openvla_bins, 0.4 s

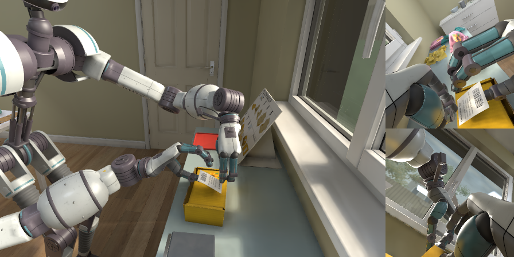R 31 128 726, 91 43 0, 39 -82 -42, 52, tips 21 22 153, 30 94 154, 6 94 154. L 103 154 736, -1 95 32, -6 -32 95, 0, tips 21 -54 151, 31 -64 155, 6 -61 153. Base. Camera 1346, 1 -92 -39

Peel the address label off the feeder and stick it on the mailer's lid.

129 147 141 128 128 128 111 129 128 128 128 128 128 128 128 128 120 132 130 129 112 121 0 128 128 128 128 128 128 128 128 128 128 128 128
